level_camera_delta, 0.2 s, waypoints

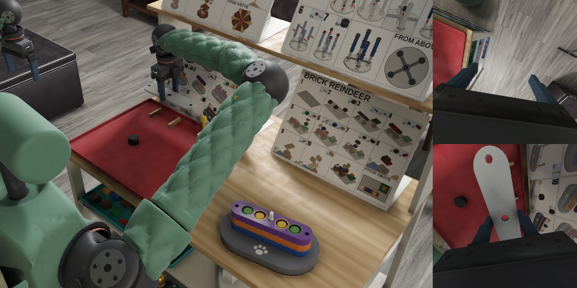R -156 841 1387, 0 100 1, 64 -1 77, 54. L -639 763 1384, 0 100 0, -86 0 52, 110. Camera 989, 1 61 79, 100 -1 0

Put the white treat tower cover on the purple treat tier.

R527482453500498500486 L500500500500500500500
